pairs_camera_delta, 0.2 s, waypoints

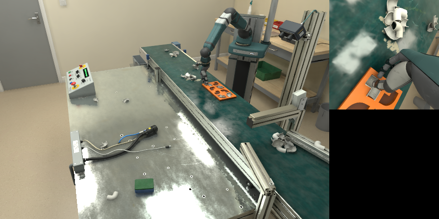R 322 -211 1934, 29 96 5, -19 1 98, 4, tips 20 23 125, 22 44 119, 5 40 64. Base. Camera 1774, 0 -85 -53

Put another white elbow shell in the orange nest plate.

position x=+0 y=-14 z=-6 grip=-1 thumb thumb_x=+0 thumb_y=+1 thumb_z=+0 index index_x=+0 index_y=+0 index_z=+0 middle middle_x=+0 middle_y=+0 middle_z=+0
